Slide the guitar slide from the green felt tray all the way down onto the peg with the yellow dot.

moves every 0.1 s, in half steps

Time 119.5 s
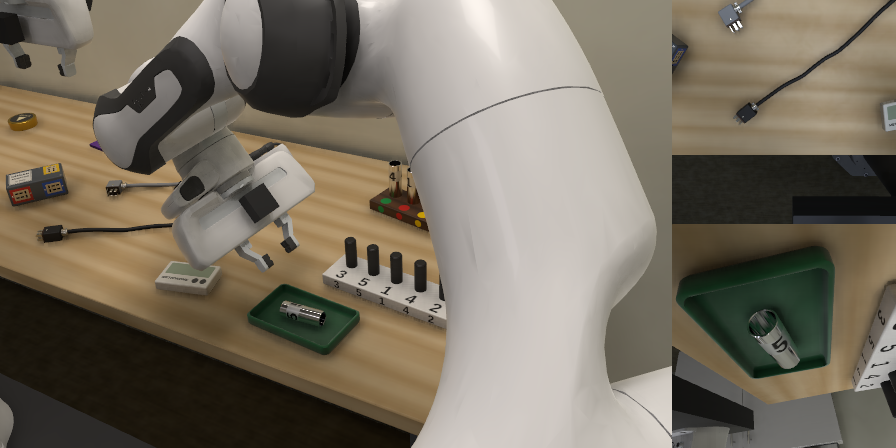C532 R474632438553576461569488571032e506539371 L390583494500600500587500451080e368495383

R487530496481470493500
R493528499484470493500
R496526499484472493500
R499520499486478495500
R501514499490484496500
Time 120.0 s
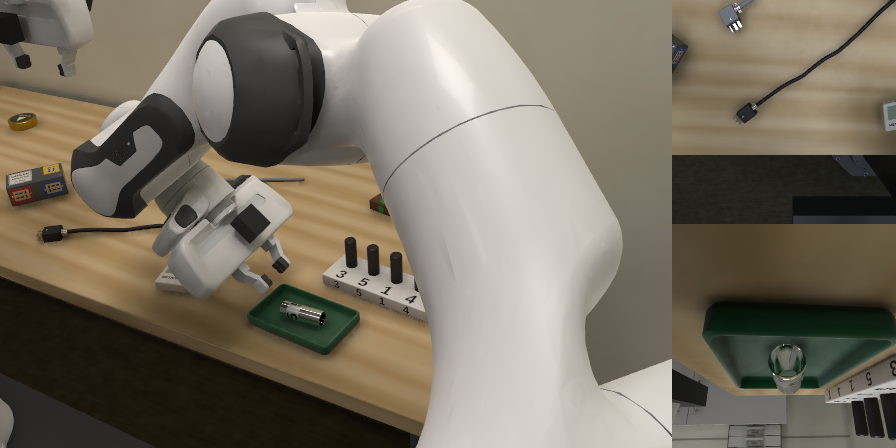C532 R473640438568565466546499589032e499549372 L390583494500600500587500451080e368495383

R503508500494488497500
R499506499
hold
hold
R501502501
R506510497
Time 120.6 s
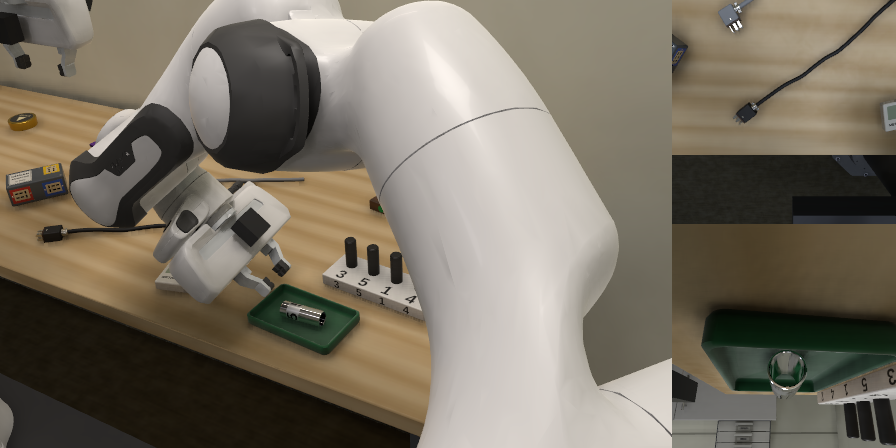C532 R473641438569564468542500591032e498550372 L390583494500600500587500451080e368495383

R511520494
R514532494500498500500
R514540497
R510540495
R506532497
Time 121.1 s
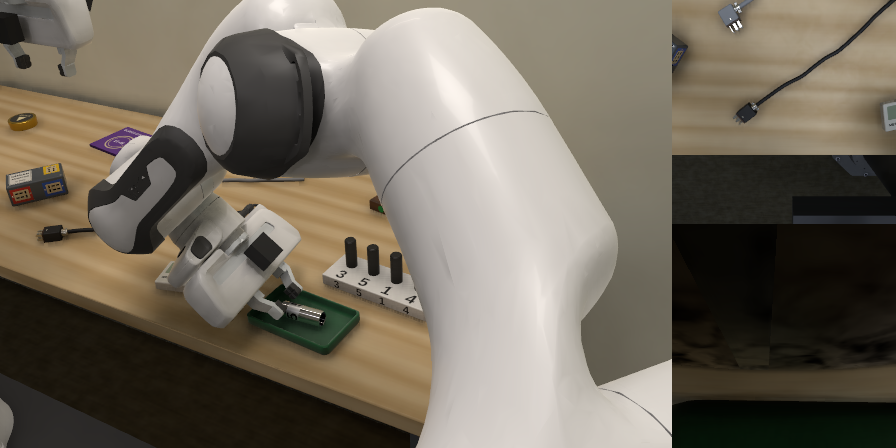C532 R476650437570564468542500591032e499552373 L390583494500600500587500451080e368495383

R501522499
R501514501
hold
R500502500
R499500499500500500468
hold
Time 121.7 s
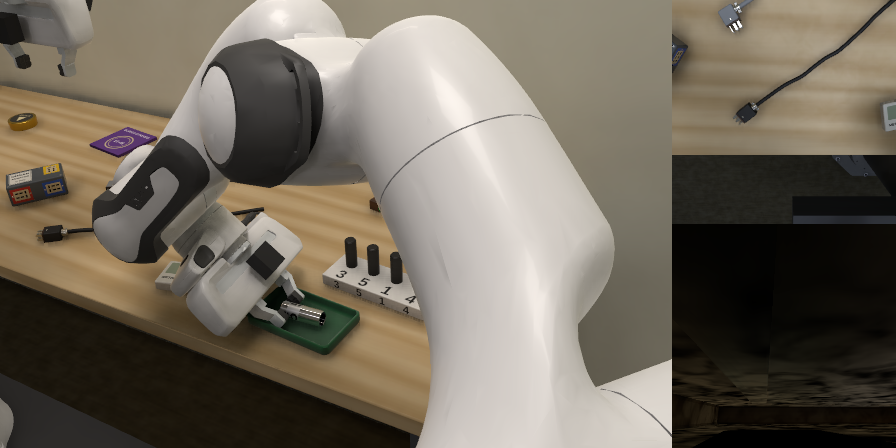C532 R476653436570564468542500591032e499554374 L390583494500600500587500451080e368495383

R500500500
hold
hold
hold
hold
hold
